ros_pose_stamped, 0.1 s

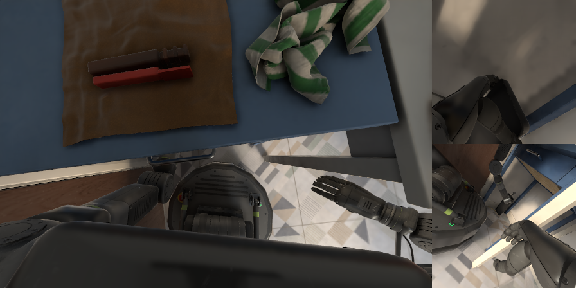R 200 -355 438, 8 19 -98, 38 90 21, 50, tips 15 14 124, 21 79 125, 4 79 125, -13 79 122, -27 82 110. L 543 394 302, 83 52 -22, 53 -85 -1, 96, tips 15 26 116, 21 -117 117, 5 -116 120, -12 -115 118, -29 -110 98. Base. Head 5 55. Camera 302 5 970, 7 5 -100, 7 -100 -5
right_pose: {position: {x: 0.2002, y: -0.3546, z: 0.4377}, orientation: {x: 0.199, y: 0.974, z: 0.103, w: 0.021}}
right_gripper: {position: 0.0501}
right_thumb: {thumb_x: 0.0147, thumb_y: 0.0141, thumb_z: 0.1243}
right_index: {index_x: 0.0211, index_y: 0.0790, index_z: 0.1252}
right_middle: {middle_x: 0.0041, middle_y: 0.0792, middle_z: 0.1254}
right_ring: {ring_x: -0.0125, ring_y: 0.0794, ring_z: 0.1218}
right_little: {little_x: -0.0274, little_y: 0.0816, little_z: 0.1097}
left_pose: {position: {x: 0.5428, y: 0.3939, z: 0.3018}, orientation: {x: -0.752, y: -0.210, z: -0.600, w: 0.175}}
left_gripper: {position: 0.0960}
left_thumb: {thumb_x: 0.0154, thumb_y: 0.0260, thumb_z: 0.1163}
left_index: {index_x: 0.0215, index_y: -0.1168, index_z: 0.1170}
left_middle: {middle_x: 0.0046, middle_y: -0.1155, middle_z: 0.1203}
left_ring: {ring_x: -0.0117, ring_y: -0.1150, ring_z: 0.1176}
left_little: {little_x: -0.0285, little_y: -0.1104, little_z: 0.0981}
base: {forward: 0.0000, left: 0.0000, turn_left: 0.000}
head: {pan: 0.087, tilt: 0.958}

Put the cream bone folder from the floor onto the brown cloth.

right_pose: {position: {x: 0.2000, y: -0.3546, z: 0.4375}, orientation: {x: 0.199, y: 0.974, z: 0.103, w: 0.021}}
right_thumb: {thumb_x: 0.0147, thumb_y: 0.0138, thumb_z: 0.1243}
right_index: {index_x: 0.0210, index_y: 0.0791, index_z: 0.1252}
right_middle: {middle_x: 0.0042, middle_y: 0.0789, middle_z: 0.1253}
right_ring: {ring_x: -0.0125, ring_y: 0.0796, ring_z: 0.1218}
right_little: {little_x: -0.0273, little_y: 0.0818, little_z: 0.1096}
left_pose: {position: {x: 0.5412, y: 0.3925, z: 0.3020}, orientation: {x: -0.751, y: -0.212, z: -0.600, w: 0.176}}
left_thumb: {thumb_x: 0.0097, thumb_y: 0.0080, thumb_z: 0.1223}
left_index: {index_x: 0.0222, index_y: -0.0949, index_z: 0.1239}
left_middle: {middle_x: 0.0050, middle_y: -0.1018, middle_z: 0.1224}
left_ring: {ring_x: -0.0115, ring_y: -0.1028, ring_z: 0.1213}
left_little: {little_x: -0.0285, little_y: -0.1105, little_z: 0.0984}
